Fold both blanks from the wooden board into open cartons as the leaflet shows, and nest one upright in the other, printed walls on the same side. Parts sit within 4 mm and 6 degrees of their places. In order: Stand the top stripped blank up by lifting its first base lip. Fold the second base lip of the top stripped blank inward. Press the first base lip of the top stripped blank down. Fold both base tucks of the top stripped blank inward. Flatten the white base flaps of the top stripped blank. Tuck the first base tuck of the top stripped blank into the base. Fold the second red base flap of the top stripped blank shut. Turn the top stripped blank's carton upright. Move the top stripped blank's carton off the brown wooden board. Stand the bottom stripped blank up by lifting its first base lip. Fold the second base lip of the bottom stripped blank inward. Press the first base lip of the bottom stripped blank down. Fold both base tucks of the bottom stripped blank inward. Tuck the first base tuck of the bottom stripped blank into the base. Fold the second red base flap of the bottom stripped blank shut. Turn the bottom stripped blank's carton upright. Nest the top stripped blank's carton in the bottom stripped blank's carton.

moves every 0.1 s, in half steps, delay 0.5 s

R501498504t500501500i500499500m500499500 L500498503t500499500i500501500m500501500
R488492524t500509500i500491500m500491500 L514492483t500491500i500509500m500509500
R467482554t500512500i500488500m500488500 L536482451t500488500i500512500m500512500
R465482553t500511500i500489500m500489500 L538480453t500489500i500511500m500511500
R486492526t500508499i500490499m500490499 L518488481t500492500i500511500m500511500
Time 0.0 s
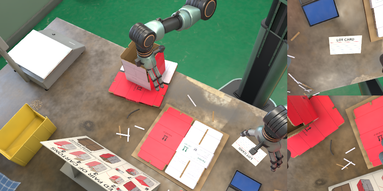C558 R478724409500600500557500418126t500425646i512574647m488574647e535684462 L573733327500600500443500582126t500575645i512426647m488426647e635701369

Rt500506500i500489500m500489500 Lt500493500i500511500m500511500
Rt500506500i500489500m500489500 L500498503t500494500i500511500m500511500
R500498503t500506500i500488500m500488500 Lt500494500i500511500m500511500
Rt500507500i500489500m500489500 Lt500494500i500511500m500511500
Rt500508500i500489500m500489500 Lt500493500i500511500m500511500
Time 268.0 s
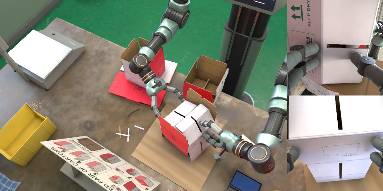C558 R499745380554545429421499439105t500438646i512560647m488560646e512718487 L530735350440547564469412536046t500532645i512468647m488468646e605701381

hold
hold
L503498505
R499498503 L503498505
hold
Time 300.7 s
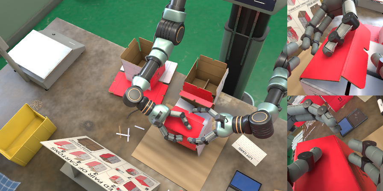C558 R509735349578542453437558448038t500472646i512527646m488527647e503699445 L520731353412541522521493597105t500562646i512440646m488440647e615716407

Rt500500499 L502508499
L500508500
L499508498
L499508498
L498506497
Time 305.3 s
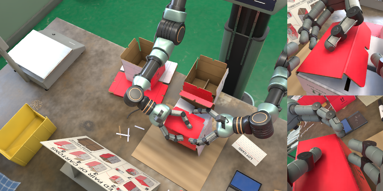C558 R509736349578542453437548439038t500472646i512527646m488527647e503699445 L521735354411541521521494598105t500561646i512440646m488440647e616716408

L498502497
L498504497
Rm500501500 L498506497
L498504497
L498504497
L498504497
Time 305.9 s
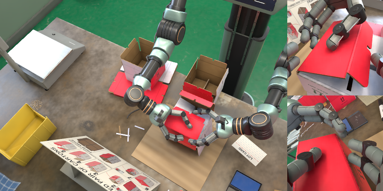C558 R509736349578542453437548439038t500471646i512527646m488527647e504700446 L520736353411541522521493598105t500561646i512440646m488440647e616716407

L498504497
Rm500499500 L497504495
L497504495
L497504495
L498504497
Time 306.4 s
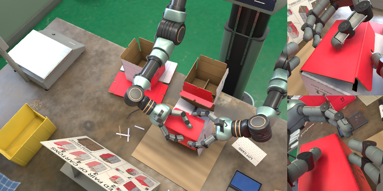C558 R509736349578542453437548439039t500471646i512527646m488527647e504700445 L519738352411541522521493598105t500561646i512440646m488440647e615716406

Rm500497499 L498504497t500495501
Lt500493502
hold
Rm500496499 Lt500491502
Lt500490502
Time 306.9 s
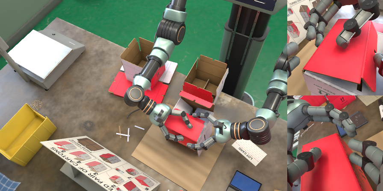C558 R509736349577542453437548439039t500471646i512527646m488529647e504700445 L519738350411541522521492597108t500565645i512440646m488440647e614715404

Rm500495499 Lt500490502
Lt500489502
Lt500489502
Rm500494499 Lt500489502
Lt500489502
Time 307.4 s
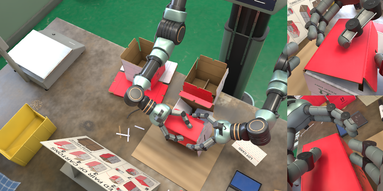C558 R509736349577542453437548439040t500471646i512527646m488529647e504700445 L518739350411541522521492597109t500566645i512440646m488440647e614715404

Rm500493499 Lt500489502
hold
Rm500492499 Lt500489501
hold
hold
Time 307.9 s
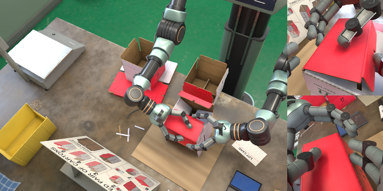C558 R509736349577542453437548439040t500471646i512527646m488529647e504699445 L518739350411541523521492597106t500563645i512440646m488440647e614715404

Rm500491498
hold
L499500498
Rm500490498 L499498498t500492501
L498496497
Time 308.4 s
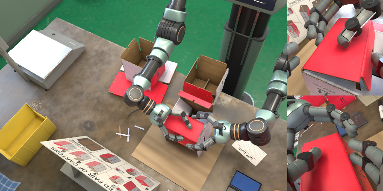C558 R509736349577542453437548439040t500471646i512527646m488529647e504699445 L518739350411541523521492597104t500561645i512440646m488440647e614715404

L498496497
L498498497t500494501
L498498497
L498498497t500495501
Rm500492498 L498498497t500497501
Rm500493498
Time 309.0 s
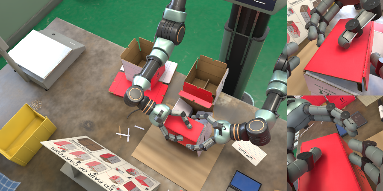C558 R509736349577542453437548439039t500471646i512527646m488527647e504699445 L518738349411541522521492597102t500559646i512440646m488440647e613715404

Lt500497501
L498498501
hold
Rm500494498
hold
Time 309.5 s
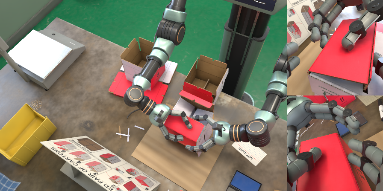C558 R509736349577542453437548439038t500471646i512527646m488526647e504700445 L518738348411541522521493597103t500560646i512440646m488440647e613714403

Lt500496501
R502498503498498501500m500494498 L499498503
R503498505497498502500 L501498504
R503498505495498503500m500495499
R503498505495498503500 Lt500496500
R505498504495496503500m500496499 L502498503
R505500504495496503500
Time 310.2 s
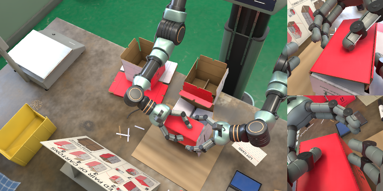C558 R509736349577542453437548439038t500471646i512527646m488526646e504700445 L518738348411541522521493598105t500561646i512440646m488440647e613714402

R503502505495496503500t500501500 L502498503
R503502505495498503500m500497500
R503500505495498503500 L501496504
Rm500498500 Lt500498500
hold
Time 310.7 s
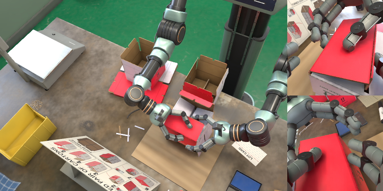C558 R510736349577542453437544436038t500471646i512527646m488525646e504700446 L518738349411541522521493598104t500561646i512440646m488440647e613714403

Rm500499500
hold
R502500503 Lt500499501
R502500503497498502500m500499500 L503496505
R502500503492494505500 L507494510t500499501
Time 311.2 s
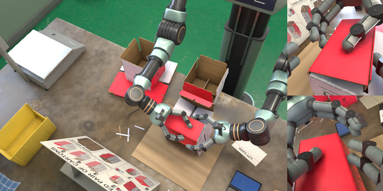C558 R510736350577542453437539433037t500472646i512527646m488525646e504700446 L518738349411541522521493598103t500560646i512440646m488440647e613715404

R504498502487492509500m500500501 L514492510
R503498501483492511500 L519486507t500501500
R504500502483492511500m500501500 L527482501t500502499
R504500502484492508500m500501500 L533480492
R504500502487494506500 L537478483
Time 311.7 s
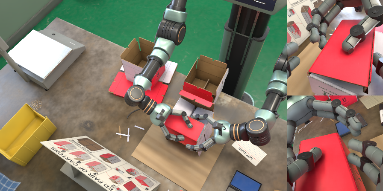C558 R510736350577542453438539432037t500472646i512527646m488526646e504700446 L518738349411541522521493598104t500560646i512440646m488440647e613715404

R504502502492494505500m500501500 L544476476
R504502502493496504500 L548474471
R501500502493498504500 L550472470
R502500503497498502500 L545472470
R501500504498498501500 L540472474
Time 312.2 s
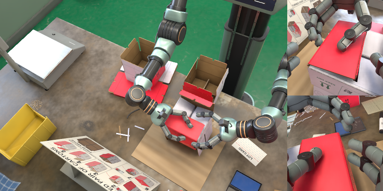C558 R511737350577542453441523423037t500472646i512527646m488526647e505700446 L524735350411541521520493598104t500561646i512440646m488440647e619716404

Rt500499500 L527478482
hold
hold
hold
hold
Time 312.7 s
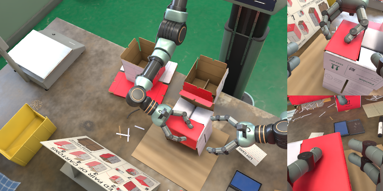C558 R511738350577543453443516420038t500472646i512527646m488527647e505700446 L536728341411541522520493598105t500561645i512440646m488440647e630713396

hold
hold
L499498503
hold
L499498503
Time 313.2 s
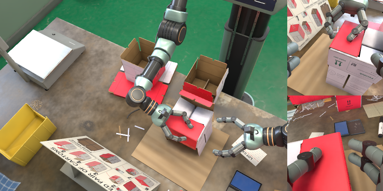C558 R511738350578542453443516419038t500472645i512527646m488527647e505700446 L540725339411541522521493598105t500561645i512440646m488440647e633711394

hold
L499498503
R499496503 L500496507t500494500i500505500m500504500
R493484504 L499490520503504501500
R483468511503502498500 L496484534506508501500i500506500m500504500
R469454530515510490500 L495480539506508501500m500504500
R462448551526518481500 L495480539504508499500t500499500m500504500
R467446562531522477500 L495482539504508499500t500498500
R476448569534522475500 L492482539506508501500t500497500i500505500m500503500
R485450572535522473500 L492482539506508501500t500501500i500501500m500501500
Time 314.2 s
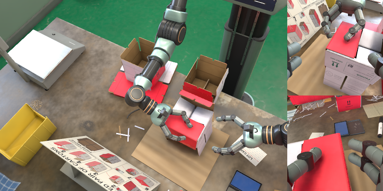C558 R510736350578543453443516420038t500472645i512527646m488527647e504700446 L539724341412540524522491597096t500557645i512444646m488443647e633712394

R492454575535522473500 L491480537504508499500t500500501
R500460577536522471500 L493482536504508499500t500501500
R507464579538522470500 L493480536504508499500t500499500
R509472576536520471500 L493480536504508499500
R513480571536520471500 L493480536503508501500
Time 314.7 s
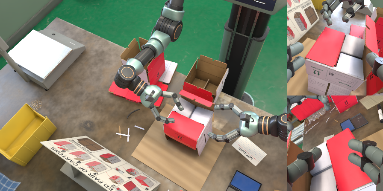C558 R502722365576541451436547439038t500472645i512527646m488527647e502707458 L537720352414538532530487595089t500554645i512448646m488447647e632713397

R520490563538522470500 L491480534504506499500
R525502553536522471500 L491482534504508499500
R532516541536520471500 L493480536504508499500
R540528524536520471500 L494480535504508499500
R548542504535520473500 L497484535504508499500
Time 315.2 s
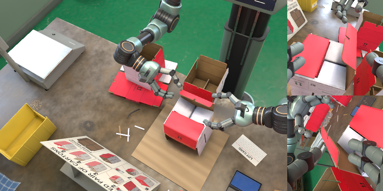C558 R502713385576539448443578475038t500472645i512527646m488527647e499713478 L535715362416537540536483592090t500554646i512448646m488447647e628715401

R554552488533518474500 L497486535504510499500
R557556477528514477500 L498488537504510499500
R556556468524512482500 L498492540506510498500
R554556462519512485500 L499500542505508497500
R547546466515508490500 L497502535502506499500
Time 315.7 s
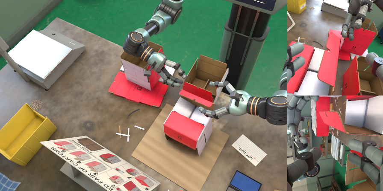C558 R511717396575537446465592516038t500472645i512527646m488527647e504716494 L533710371420536547542479588090t500554646i512448646m488447647e623716404

R527524482508504495500 L500500522500504500500
hold
hold
R499498503
hold
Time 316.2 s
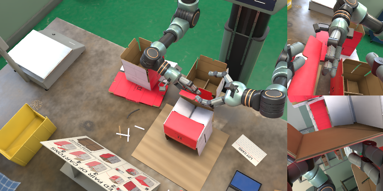C558 R526733388575535445487591540038t500472645i512527646m488527647e524719487 L532708382424535555549474583090t500554646i512448646m488447647e618717410

L500502500
R500498500498500501500 L499510498
R499498498500500500500 L497514495
R498498497508502495500 L492512488
R497496495515506490500 L489510483
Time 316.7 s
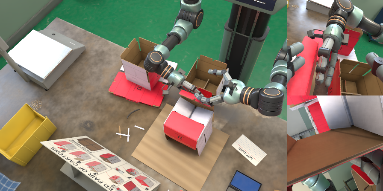C558 R527735386575536445489590542038t500472645i512527646m488527647e528719485 L532709383425535556550475583090t500554646i512448646m488447647e616717412

R497496492518510488500 L489510483
R497496492517510486500 L489512483
R498496494517508486500 L490512485
R497496495517508486500 L491512487
R498498494520510487500 L491514487
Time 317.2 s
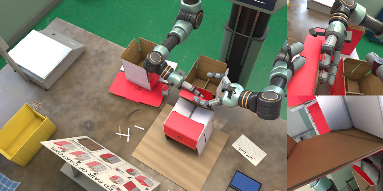C558 R527735385576536445491588546038t500472645i512527646m488527647e527719484 L530712381425535556550474583090t500554646i512448646m488447647e616717411

R497500492520510487500 L493516486
R497502492517508486500 L494516487
R497502492516508487500 L493514490
R498502494515508490500 L493506490
R497500495513506491500 L492498488
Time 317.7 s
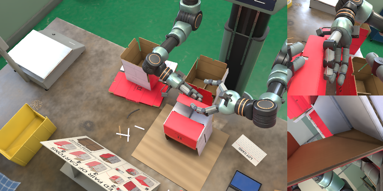C558 R526734383575536445507579561038t500472645i512527646m488527647e526719482 L527715376425535556550474583090t500554646i512448646m488447647e614716408

R498500497512504492500t500501500 L491498487
R499502498508504495500 L490502485
R499502498507504496500 L491508482
L492514484
L493522490
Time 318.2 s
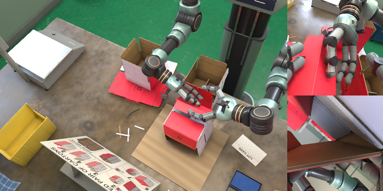C558 R525735381575536445521567571038t500472645i512527646m488527647e525718480 L525719372425535556550474583090t500554646i512448646m488447647e612715405

R501500502500500500500 L498520497
Rt500499500 L500510500
R501498502 L501502502
hold
hold
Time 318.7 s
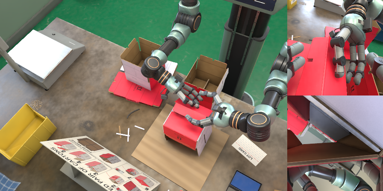C558 R524735380575536445525561575038t500472645i512527646m488527647e524718478 L522722368425535556550474583090t500554646i512448646m488447647e609713401

L502502503
L502504506502498499500
L503502508
L505500508
L505500508
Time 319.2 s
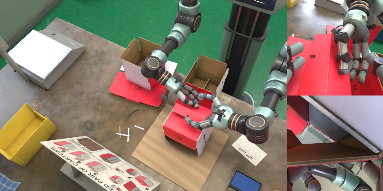C558 R525735380575536445525561575038t500472645i512527646m488527647e524718478 L522724367425535556550475583090t500554646i512448646m488447647e609713401

L505500508
L504502507
L503504505
L502506506
L503506508
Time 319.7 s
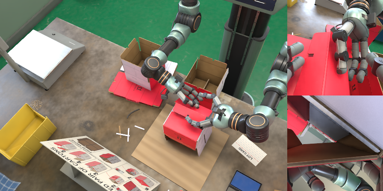C558 R525735380575536445525561575038t500472645i512527646m488527647e524718478 L523725368425535556549474583090t500554646i512448646m488446647e610713402

L504506507
L504506507
L504506507
L503504505
L503502505
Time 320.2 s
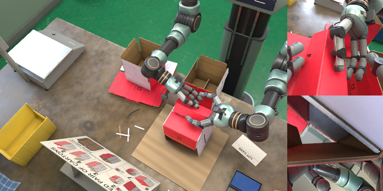C558 R525735380575536445525561575038t500472645i512527646m488527647e524718478 L523726370425535556549474583090t500554646i512448646m488447647e611714403

L503502505
hold
hold
L503500505499502503500
R501498502502500499500 L504502507
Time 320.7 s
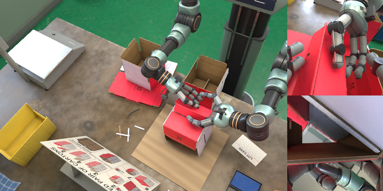C558 R525735380575536445525561575038t500472645i512527646m488527647e524718478 L524728371425535556549474583090t500554646i512448646m488447647e612715404

R501498502502502496500 L505502508
R501498502502502496500 L504502507
R501500502503502498500 L504502507
R500500500505502497500
R502500499507502496500 L503498505m500501500
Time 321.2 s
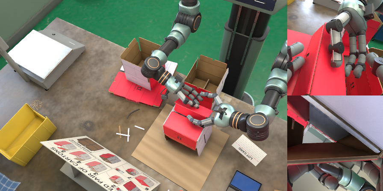C558 R525735380575536445526561575038t500472645i512527646m488527647e524718478 L524729372425534556550474583090t500554646i512448646m488447647e612715405

R502500499507504496500
R500500500507504496500
R500500500505502497500t500501500
R500500500505502497500
L499500503m500502500
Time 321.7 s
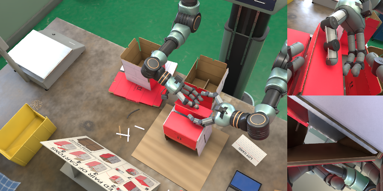C558 R524736379575536445529557577039t500472645i512527646m488527647e524718478 L525730373425534556550474583090t500554646i512448646m488447647e613715406

R501498502502502499500
hold
hold
L500498500
L499498498
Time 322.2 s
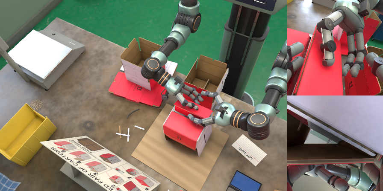C558 R524736379575536445533552579038t500472645i512527646m488527647e524718478 L525730373425534556550474583090t500554646i512448646m488446647e613715406

R501500502502500499500 L498498497
L498498497
L498496497
R501498502t500499500 L498496497
L498496497m500499500
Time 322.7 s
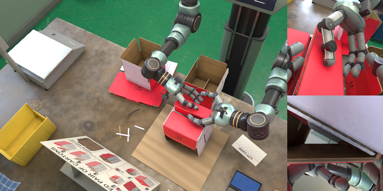C558 R524736379575536445534551579038t500472645i512527646m488527647e524718478 L525730373425534556550474583090t500554646i512448646m488447646e613715406

L498496497m500499500
hold
hold
hold
R501498502503502498500 L503492498
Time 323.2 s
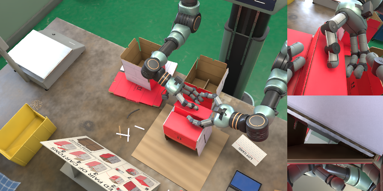C558 R524736379575536445534551579038t500472645i512527646m488527647e524718478 L524729371425534556550474583089t500554646i512448646m488448647e612715405

R501498502507504496500 L507486493
R500500500510504493500 L519480485
R502500499509504492500t500501500 L530478480
R502500499509504492500 L544478476
R503502501510506493500 L555480474
R503502501510506493500 L559484473
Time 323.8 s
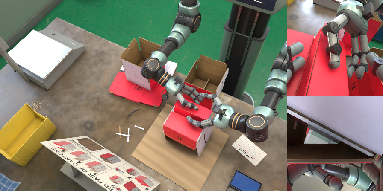C558 R524736379575536445535549580039t500472645i512527646m488527647e524718478 L524729370425534556550474583090t500554646i512448646m488447647e612714404

R500504500510504493500 L559490473500500500500
R500504500508502495500 L552494473
R500506500508502497500 L540498476
L521498488
L506498498
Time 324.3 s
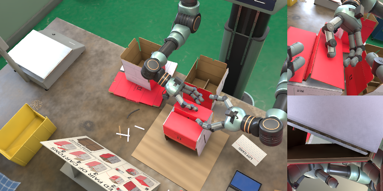C558 R525736378575535444541540582038t500472645i512527646m488527647e524718477 L533723364425535556550475583090t500554646i512448646m488447647e620713398

hold
hold
R499506503
R502510503
R502512503
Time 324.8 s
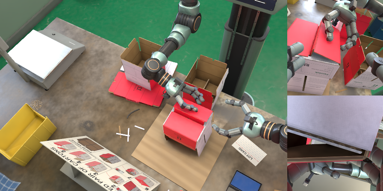C558 R525736378575535444545534583038t500472645i512527646m488527647e524718477 L546722358425535556550475583090t500554646i512448646m488447647e630711393

R501514504t500500501
R501514504
R502514503
R501510502
R502506503t500503499
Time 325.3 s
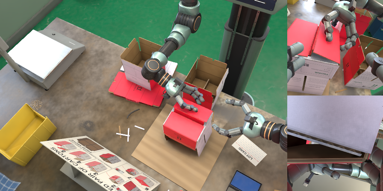C558 R525737378575535444545534582039t500471645i512527646m488527647e524718477 L546722358425535556550475583090t500554646i512448646m488447647e630711393

R502502503
R502502503
hold
hold
R499502503t500503499
